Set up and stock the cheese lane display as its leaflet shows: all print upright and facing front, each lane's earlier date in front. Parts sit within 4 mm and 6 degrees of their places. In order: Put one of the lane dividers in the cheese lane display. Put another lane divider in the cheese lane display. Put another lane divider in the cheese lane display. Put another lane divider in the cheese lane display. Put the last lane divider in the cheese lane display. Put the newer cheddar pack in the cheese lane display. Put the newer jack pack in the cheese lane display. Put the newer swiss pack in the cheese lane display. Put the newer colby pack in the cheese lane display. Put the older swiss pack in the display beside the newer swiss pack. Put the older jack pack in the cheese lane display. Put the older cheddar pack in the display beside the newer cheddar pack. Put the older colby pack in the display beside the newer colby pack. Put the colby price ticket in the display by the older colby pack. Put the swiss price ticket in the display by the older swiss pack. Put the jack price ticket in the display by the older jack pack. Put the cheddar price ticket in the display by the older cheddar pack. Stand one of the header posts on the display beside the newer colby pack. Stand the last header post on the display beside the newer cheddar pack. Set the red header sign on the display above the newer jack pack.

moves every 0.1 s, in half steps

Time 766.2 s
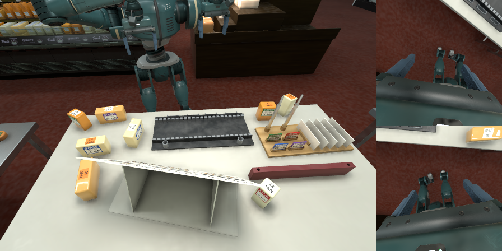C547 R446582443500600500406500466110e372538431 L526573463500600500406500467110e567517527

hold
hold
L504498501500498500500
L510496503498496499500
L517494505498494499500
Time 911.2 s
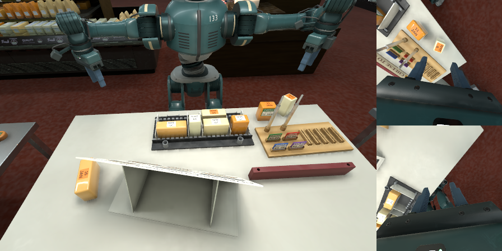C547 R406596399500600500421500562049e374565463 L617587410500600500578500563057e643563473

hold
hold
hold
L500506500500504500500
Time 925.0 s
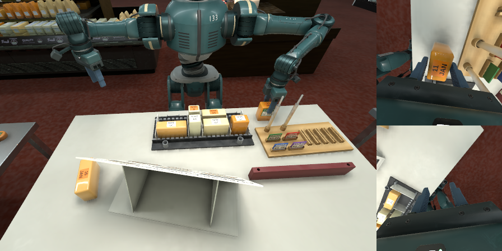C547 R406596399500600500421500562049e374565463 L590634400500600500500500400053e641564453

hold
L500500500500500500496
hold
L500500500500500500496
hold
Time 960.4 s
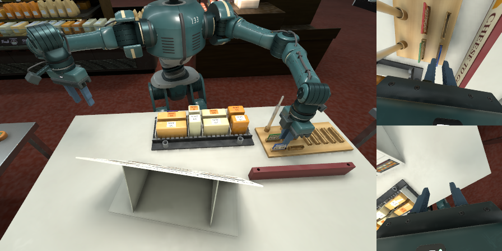C547 R405596368500600500405500532049e356566420 L588630348500600501510501400016e594570423

L505516504
L505530504500502500500
L503542503
L500544500e496514501
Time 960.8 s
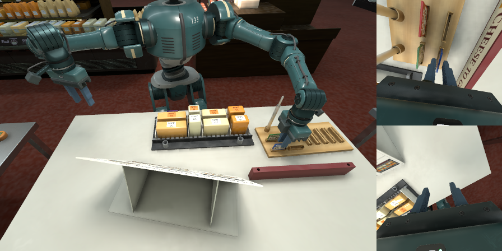C547 R405595368500600500405500532049e356566420 L588637349500600501509501400016e594573423

L500536500
L500522500
hold
hold
hold
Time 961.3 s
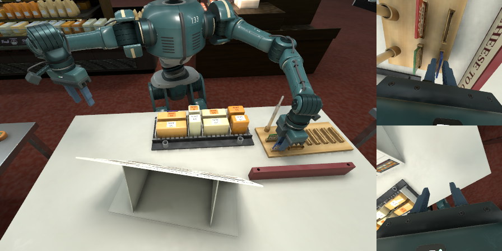C547 R405596368500600500405500532049e356566420 L588641349500600500509500400016e593575423

L500500500500500500484
hold
hold
hold
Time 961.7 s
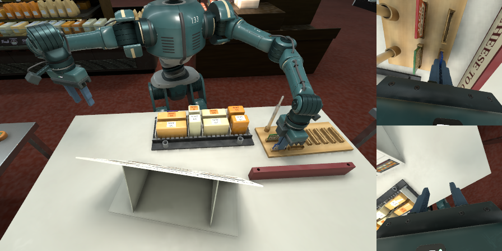C547 R405596368500600500405500532049e356566420 L588641349500600500509500400003e593575423

L500492500
L500476500
L499454502498502499500
L496434507500508500500
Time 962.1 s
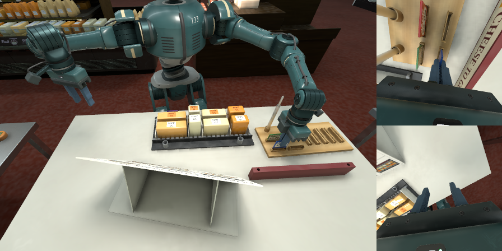C547 R405596368500600500405500532049e356566420 L588634349500600500508500400003e594573423

L489422522500522500500
L479412540502544501500e532454531
L472410556502562501500
L466414563502574501500
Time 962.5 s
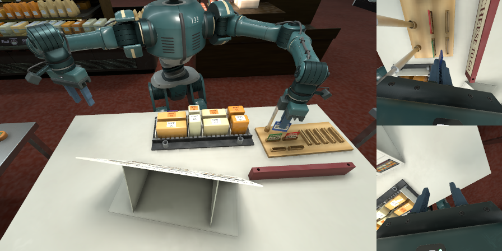C547 R405596368500600500405500532049e356566420 L584616358500600499473500404003e601564430

L463424566502578501500
L459432565504580501500
L455442564504582501500
L454452561502582501500e515478527
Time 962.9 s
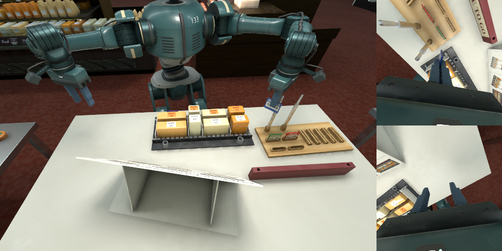C547 R405596368500600500405500532049e356566420 L575602371500600500425500434003e606559438

L451464558502582501500
L449474558504582501500
L446484553504582501500
L445494550502580501500
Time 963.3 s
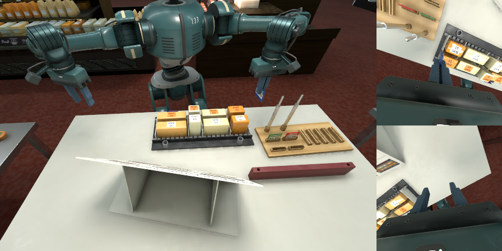C547 R405595368500600500405500532049e356566420 L564597383501600500401501488003e608557441

L442504547501580502500
L442514547501580502500e497506495
L439524542502580501500e497506491
L435534541502580501500e493512483
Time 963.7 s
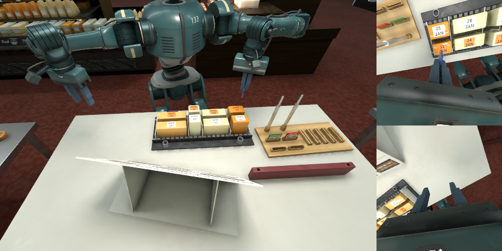C547 R405595368500600500405500532049e356566420 L552601392500600500410500544003e608558441

L434546538502582501500e487522475
L433554534501582502500e485524473
L431564533502580501500
L428572530500578500500
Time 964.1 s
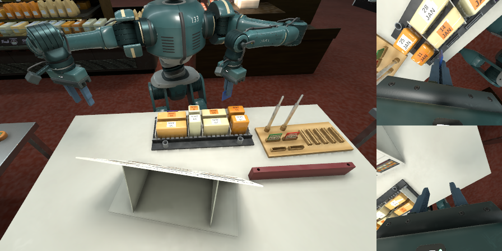C547 R405595368500600500405500532049e356565420 L537613399501600501450500587003e604563434

L429580526499576502500
L437584522499568502500
L452576519500552500500
L472558510500530500500
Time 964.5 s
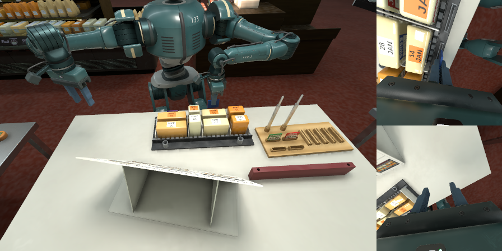C547 R405596368500600500405500532049e356566420 L525629404501600500492500600003e597573426

L488536505500512500500
hold
hold
hold
L502504499499500502500
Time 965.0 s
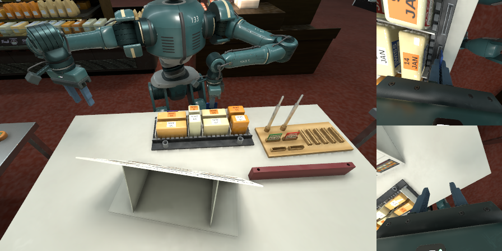C547 R405596368500600500405500532049e356565420 L524632404500600500495500600003e596575425

L502510499
L502516499501500502500
L501516498
L500514500
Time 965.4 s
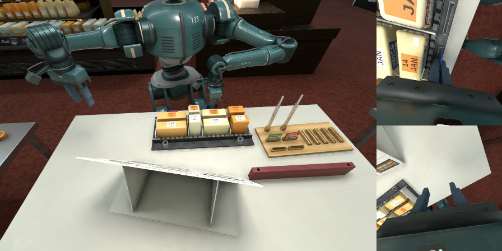C547 R405596368500600500405500532049e356566420 L525635404499600501495499600003e597577426

L500512500
L501512498
L501510496
L499510496
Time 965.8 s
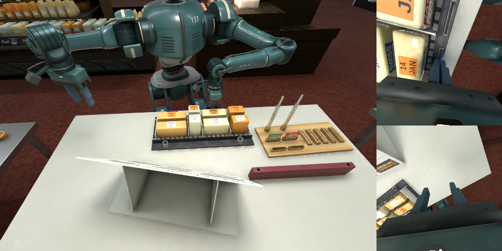C547 R405596368500600500405500532049e356566420 L525637403499600501495499600003e597578427

L501510498
L500512500
L501512502
L501510504
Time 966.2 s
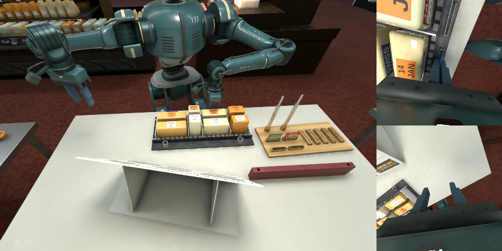C547 R405596368500600500405500532049e356566420 L525640403499600501495499600003e596579427

L499508502
hold
hold
hold
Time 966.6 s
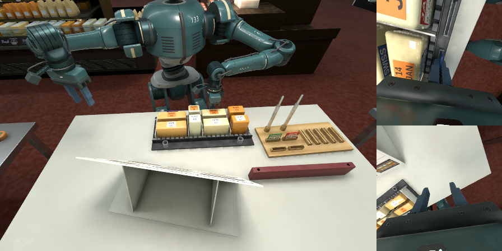C547 R405596368500600500405500532049e356566420 L525641403499600500495500600003e596580427

L500500500500500500513
hold
hold
hold
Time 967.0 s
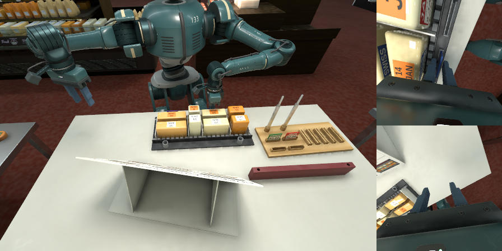C547 R405596368500600500405500532049e356565420 L525641403499600500495500600016e596580427

L500492500
L500476500
L500458500e502470494
L500442500
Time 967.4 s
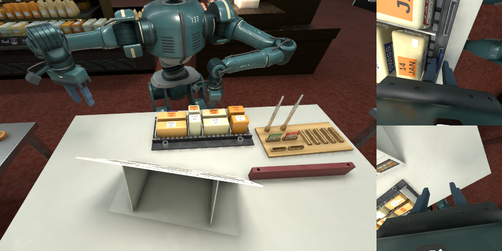C547 R405596368500600500405500532049e356566420 L525636403499600500495500600016e597577426

L501422498
L501404498
L501396498
L500400500501500498500
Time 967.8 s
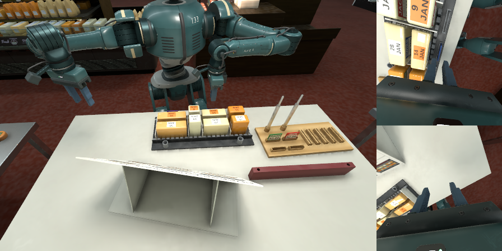C547 R405595368500600500405500532049e356566420 L525617403499600500495500600016e597567425

L500434500
L500490500501500498500
L500522500
hold
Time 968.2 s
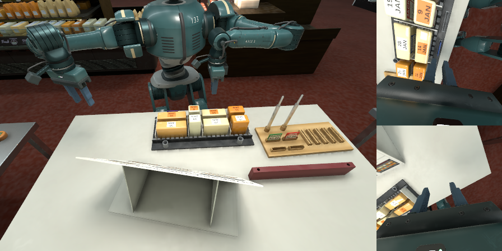C547 R405596368500600500405500532049e356566420 L525611403500600500495500600016e596564425

hold
hold
B500501498
B498505490
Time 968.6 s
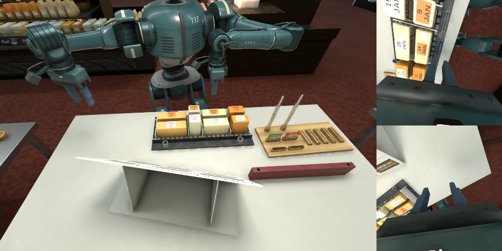C547 R405596368500600500405500532049e356566420 L525612403500600500495500600016e596564424

B496511478
B494518465
B493524454
B491530444
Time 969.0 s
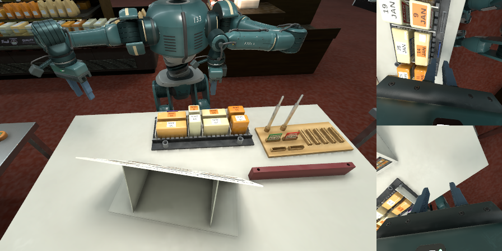C547 R401596380500600500409500540049e358566436 L524612404500600500504500600016e597564418

R502500501500498500500 B490533436
B490536431
B490536429
B490536430
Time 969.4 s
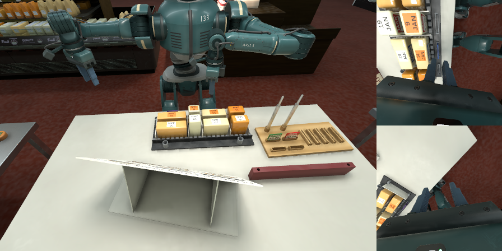C547 R398596405500600500418500557049e366566469 L523612405500600500524500597016e597564405

B490534434
B491531440
B492527448
R498500499 B494522458
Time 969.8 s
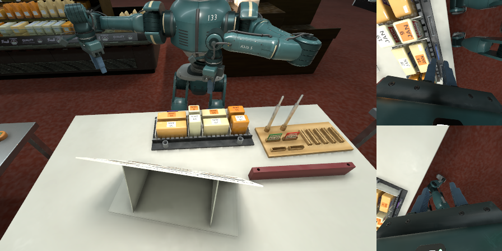C547 R399595429500600500429500570049e379566497 L522612406500600500540500591016e595564393

R498500499 B495515469
B497508482
hold
hold
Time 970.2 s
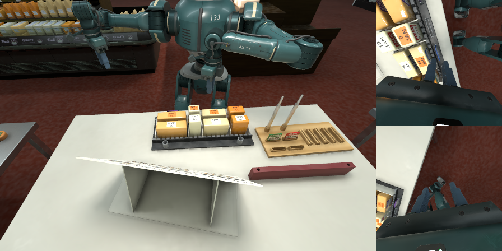C547 R400595437500600500434500575049e385566506 L521612406500600500546500589016e594564388

hold
hold
hold
L502486492500502500540
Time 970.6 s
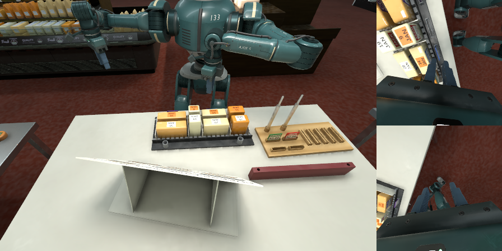C547 R400595436500600500433500575049e384566506 L521612406500600500546500589016e594564389

L508474481500504500540
L522474450500512500540
L537484421500522500537
L548492404500526500500
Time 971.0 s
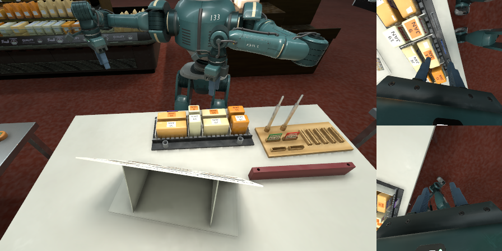C547 R400596436500600500433500575049e384566506 L526607397500600500554500584044e600563391

L553498403500528500500
L560500405500530500500
L566500407498532499500
L574500414498532499500
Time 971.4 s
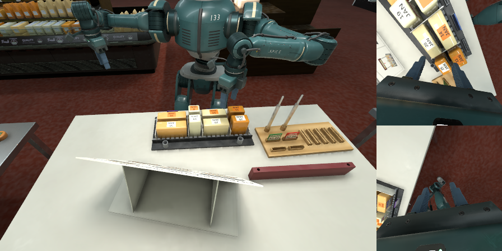C547 R400596436500600500433500575049e384566506 L538607377500600501570500571063e610564395

L578500421500534500500
L588500431500534500500e541496529
L595500441499534498500e548496534
L601500456498534499500e549498538
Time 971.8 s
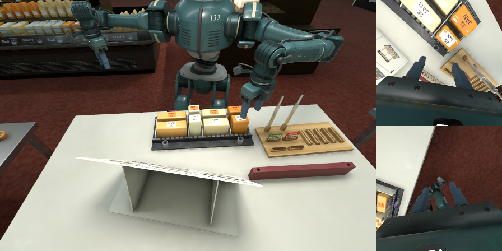C547 R400596436500600500433500575049e384566506 L557607362500600500585500553063e619564401

L606500470500534500500e552502543
L610500481500534500500e554500550
L612500495500532500500
L613504507500530500500
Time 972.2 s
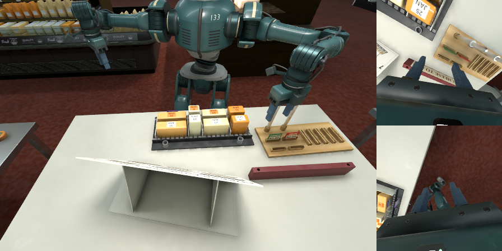C547 R400595436500600500433500575049e385566506 L577607358499600500594500534063e630564412

L609510514501528498500
L599532518501526498500
L587556516500522500500
L563580513500516500500
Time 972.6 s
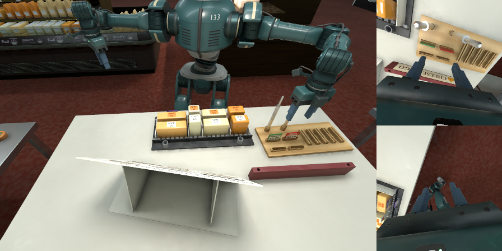C547 R400596436500600500433500575049e385566506 L601613361500600500599500513063e639566425

L539590508500510500500
L517576505
L508552502
L500524500
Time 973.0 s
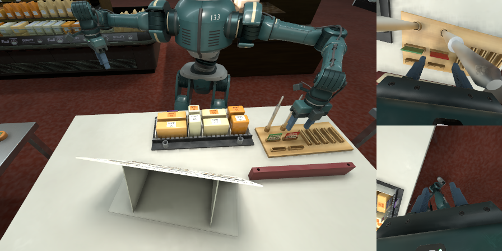C547 R400595436500600500433500575049e385566506 L606628362500600500600500509063e641568428

hold
L498500499
hold
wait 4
L498500499500502500500
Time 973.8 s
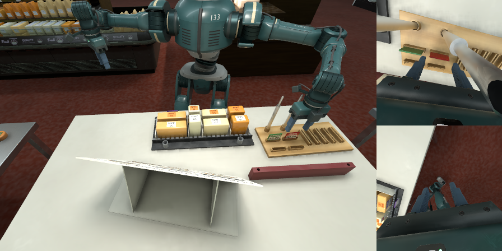C547 R400595436500600500433500575049e384566506 L606630362500600500600500509063e641568428

hold
hold
hold
L503512503500498500500
L503524505
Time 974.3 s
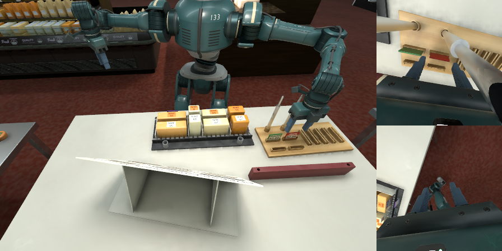C547 R400596436500600500433500575049e384566506 L606631363500600500600500509063e641568428

L503536505
L501540502
L500536500
L500528500
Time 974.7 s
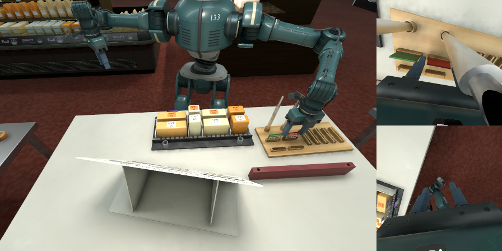C547 R400595436500600500433500575049e384566506 L606639363500600500600500509063e641570428

L500514500
hold
L500500500
hold
L500500500500500500495
hold
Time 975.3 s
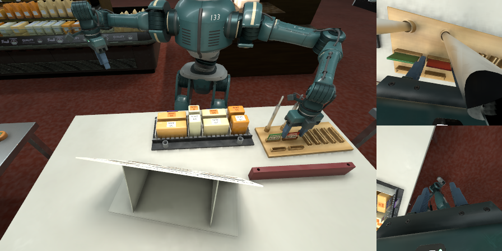C547 R400595436500600500433500575049e384566506 L606640363500600500600500509063e641570428

L500500500500500500495
hold
L500500500500500500495
hold
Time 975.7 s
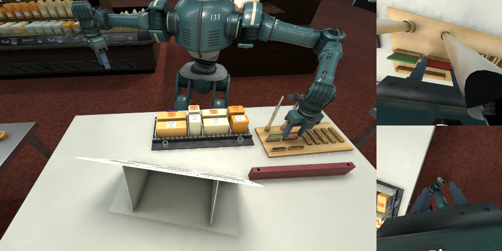C547 R400595436500600500433500575049e384566506 L606640363500600500600500509053e641570428

L500498500
L500486500
L500468500500500500495
L500446500
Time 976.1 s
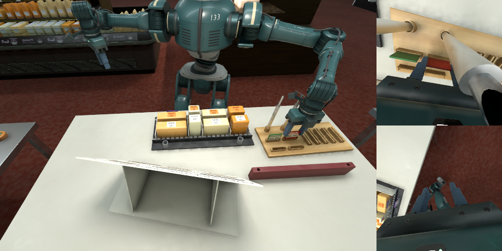C547 R400595436500600500433500575049e384566506 L606637363500600500600500509053e641570428

L498428499500498500500
L494410498500496500500
L490396499500492500500
Re500502500 L481390500500486500500e495478488
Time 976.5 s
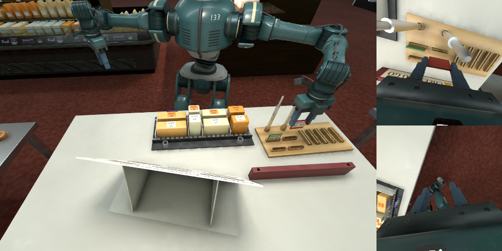C547 R400595436500600500433500575049e384566506 L605619363500600500599500512053e641567429

L472392502500478500500e487478479
L458400502501468498500e480478469
L443410503501456498500
L424426504500442500500
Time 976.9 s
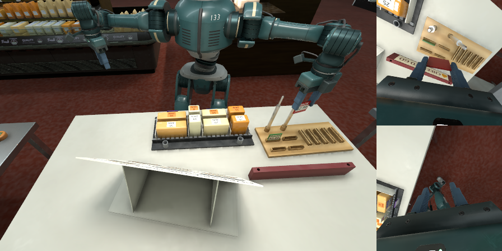C547 R400595436500600500433500575049e384566506 L597598364500600500594500534053e638562423

L408446505499430502500
L401470508500424500500
L399488509500422500500
L398498511500420500500e458490454
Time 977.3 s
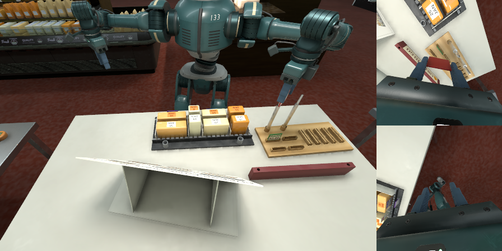C547 R400595436500600500433500575049e384566506 L577590365500600500565500576053e630560411

L399502515499420502500e451486454
L404502521499420502500e452486458
L404500525498420501500e450490460
L407500530498420499500e445488460
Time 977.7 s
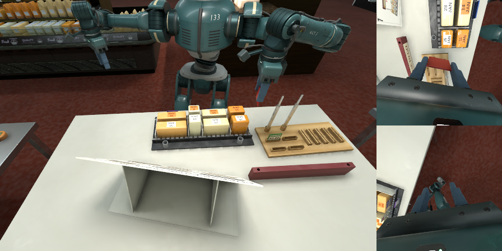C547 R400595436500600500433500575049e384566506 L556590369500600500513500599053e619557402

L408500535499420502500e444484464
L411500540499420502500
L413500545499420502500
L413500551499420502500
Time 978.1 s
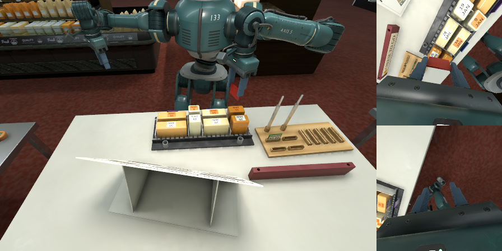C547 R400595436500600500433500575049e384566506 L537590377500600500457500590053e607554395

L417500554499418502500
L417502558499418502500e433474480
L421508561499420502500
L422524562499422502500
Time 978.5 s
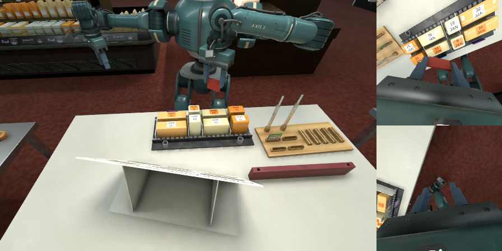C547 R400595436500600500433500575049e384566506 L520591389500600499415500552053e593549390

L427546559499426502500
L439570548502438501500
L450586539502450501500
L464598529499464502500e461536490
